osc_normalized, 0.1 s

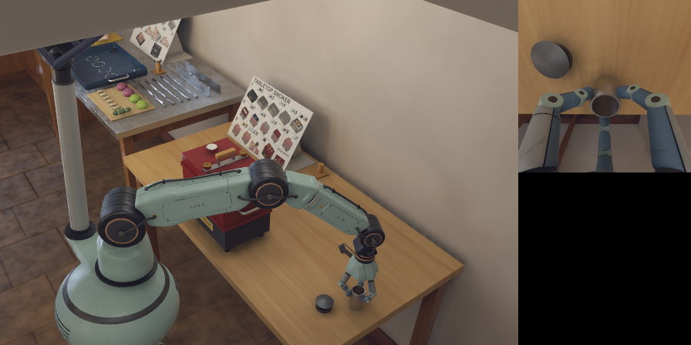R 567 -324 62, 0 0 -100, 86 -50 0, 39, tips 0 -26 146, 24 14 146, -24 14 146. Base. Camera -354 -1032 1301, 49 65 -58, 81 -59 2

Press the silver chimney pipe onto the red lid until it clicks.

[0.000, 0.000, 0.000, 0.000, 0.000, 0.000, 0.67, 0.000, 0.000, 0.000, 0.000, 0.000, 0.000, 0.000, 0.000, 0.000, 0.000, 0.000, 0.000]
